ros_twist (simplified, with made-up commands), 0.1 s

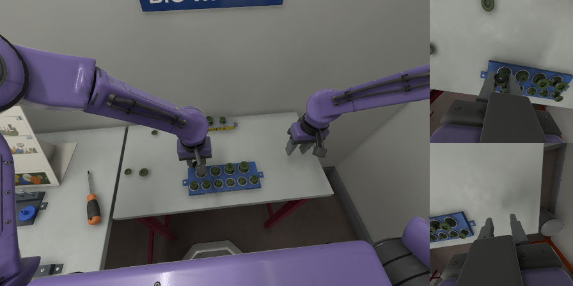R 423 -311 92, 0 0 -100, 1 -100 0, 38. L 415 22 70, 0 0 -100, 1 -100 0, 30. Base. Head -6 57. Camera 120 -8 636, 55 -5 -84, -10 -99 0

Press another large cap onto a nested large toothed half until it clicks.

right_twist: {linear: {x: 0.000, y: 0.000, z: 0.000}, angular: {x: 0.00, y: 0.00, z: 0.00}}
right_gripper: {position: 0.038}
left_twist: {linear: {x: 0.000, y: 0.000, z: 0.000}, angular: {x: 0.00, y: 0.00, z: 0.00}}
left_gripper: {position: 0.000}
cmd_vel: {linear: {x: 0.000, y: 0.000}, angular: {z: 0.00}}
head: {pan: 0.00, tilt: 0.00}
